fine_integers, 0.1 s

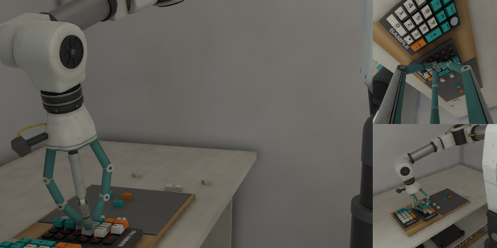R 478 29 58, -5 -27 -96, 43 -88 23, 14, tips 0 -13 200, 12 7 199, -11 7 200. Base. Camera 138 891 399, 20 -96 -20, -98 -20 1
47772,2923,5849,28135,6194,-1528,1400,0,-1317,19971,1202,691,19928,-1142,658,19965,0,0,0

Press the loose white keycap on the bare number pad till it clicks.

47672,2549,5845,30786,5375,-149,777,0,-917,19971,802,491,19928,-742,458,19965,0,9,2
